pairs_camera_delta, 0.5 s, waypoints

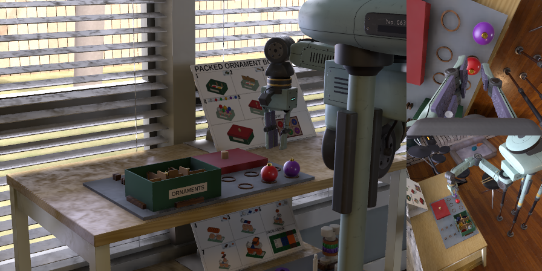R 197 17 1801, 0 97 23, 80 14 -58, 22. Base. Camera 558, 0 -97 -24

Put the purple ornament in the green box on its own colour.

position x=+45 y=+13 z=+33 rotation rx=+0.3 ry=-3.0 rz=-1.0 | base forward=+0 left=+0 turn_left=+0.0
